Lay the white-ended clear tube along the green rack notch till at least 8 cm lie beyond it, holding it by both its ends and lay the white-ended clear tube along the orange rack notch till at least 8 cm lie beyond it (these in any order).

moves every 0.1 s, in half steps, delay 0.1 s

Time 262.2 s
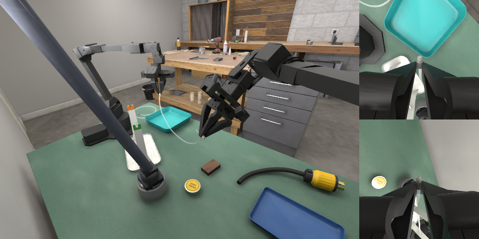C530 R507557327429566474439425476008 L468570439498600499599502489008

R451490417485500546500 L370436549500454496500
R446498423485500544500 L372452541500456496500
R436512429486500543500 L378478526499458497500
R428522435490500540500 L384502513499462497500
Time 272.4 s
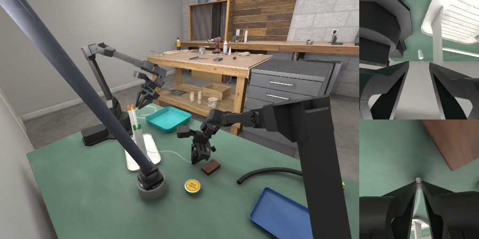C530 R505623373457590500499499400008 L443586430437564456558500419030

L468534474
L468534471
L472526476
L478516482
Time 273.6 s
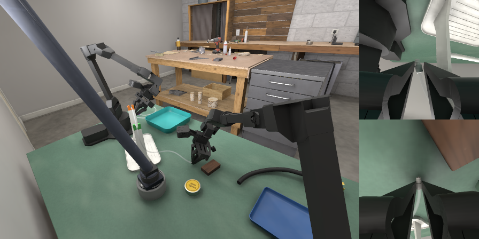C530 R505623373457590500499499400008 L437594425436563456558502418008

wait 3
R492496507 L503500504
R490498506 L506508510
R485498508 L512520524
R478498507 L519530537499498497500
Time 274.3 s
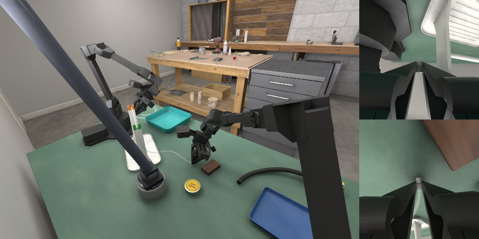C530 R505623373457590500499499400008 L437594426436563456558501418007

R474498507502500501500 L524540544
R472496506 L526542545
R473498504 L525536538
L523526530
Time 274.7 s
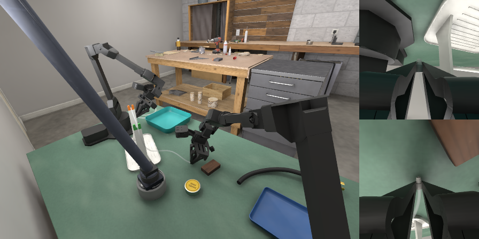C530 R503623374457590500498499400008 L439600432436563455558500419007

L517516518
R485498503
hold
hold
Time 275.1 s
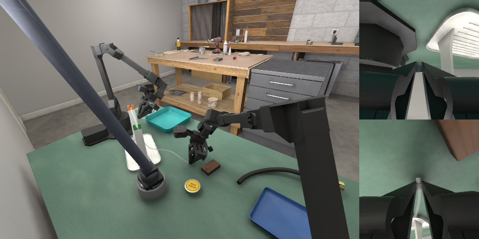C530 R502623374457590500498499400008 L441603435436563455558501419007

R487498502502498501528 L508500502499500497527
hold
hold
hold
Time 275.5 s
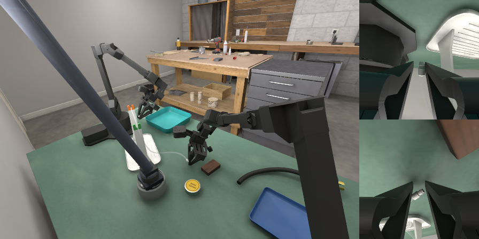C530 R501623373457590499498498400026 L441603435436563455558501419025

L508500502501500498500
hold
R494496508 L510498503
R498490508 L515492506
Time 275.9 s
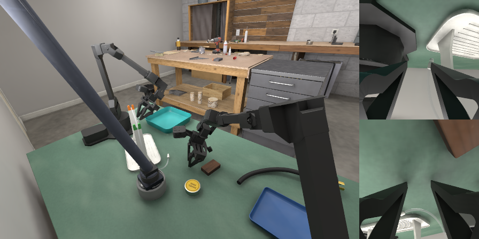C530 R501623373457590499499498400034 L441603435436563455558501419034

R505480507 L521484511
R520460504504502500500 L532470521501498498500
R538438500504504500500 L543456534502498496500
R561410492504510497500 L553442546506492492500
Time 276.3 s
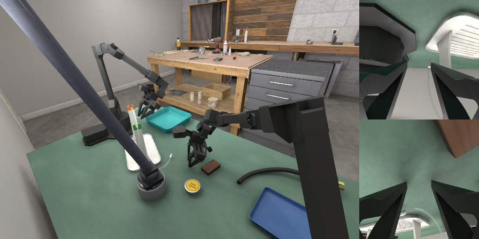C530 R502623372457590498499497400036 L444601436437563455558501419034

R574384480507516495500 L559430554510488485500
R579368467508522493500 L559422563516482479500
R583364456507528490500 L556414569522478471500
R586364448508530489500 L553408571527474467500
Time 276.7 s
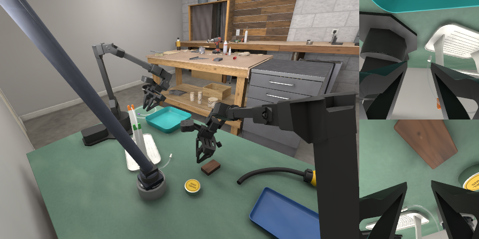C530 R513612369461592500490496401036 L452592444443568455563502422034

R589366443507532488500 L551406570530472464500
R590370441507534488500 L547408568530474464500
R589376439505534487500 L541412563529476468500
R583386442504530488500 L534426552526480473500
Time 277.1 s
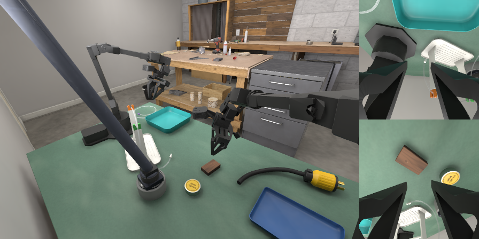C530 R526596361468594506473497404036 L459580455460582459574502432034

R577396446503526490500 L525440538521484477500
R562414456504522493500 L515456524
R546432465504516493500 L508466515
R527452478505510496500
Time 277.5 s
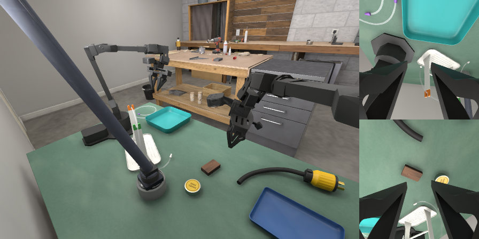C530 R537584353474596509459497409036 L463574461470588464579502438034

L500478504
R506472492 L499482502504498493500
hold
hold
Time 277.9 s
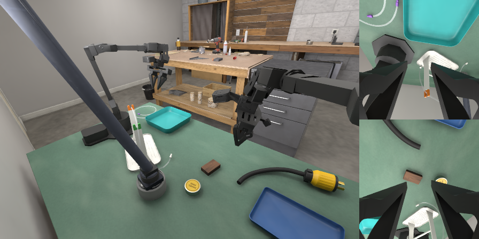C530 R539582352476597509457497410036 L464573461471589464579502439034

hold
hold
hold
hold
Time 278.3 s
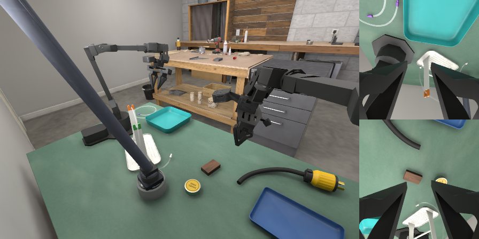C530 R539582352476597509457497410036 L464573462471589464579502439034

hold
hold
hold
hold
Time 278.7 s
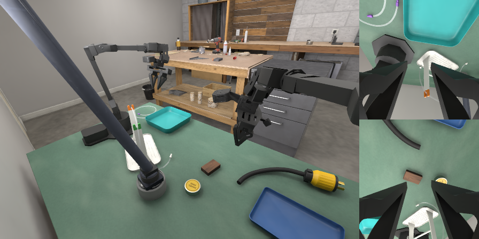C530 R539582352476597509457497410036 L464573462471589464579502439034

done
